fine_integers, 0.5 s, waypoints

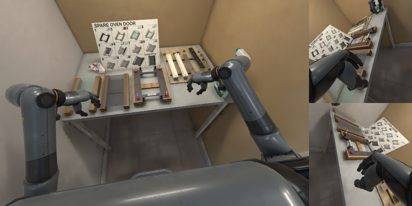R 499 -281 76, 0 0 -100, 71 70 0, 26, tips 17 26 123, 25 68 125, 6 68 125, -13 40 66. L 449 241 88, 0 -1 -100, -70 71 -1, 45, tips 17 -16 124, 26 -78 124, 6 -78 124, -15 -78 121. Base. Camera 121 -10 552, 57 -8 -82, -14 -99 0
49868,-28082,7612,-12073,-28992,70,2576,1711,2568,12345,2542,6799,12507,560,6790,12507,-1312,4041,6650,44877,24090,8830,-11965,29027,-100,4513,1684,-1605,12375,2635,-7767,12450,560,-7769,12430,-1534,-7766,12087,0,0,0

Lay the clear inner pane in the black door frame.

49868,-28082,6612,-12094,-29035,-41,2628,1708,2477,12345,2532,6796,12509,560,6784,12509,-1327,3989,6577,44877,24090,7630,-12073,29019,-74,4592,1689,-1608,12376,2656,-7860,12441,560,-7739,12416,-1494,-7771,12083,-83,0,-6
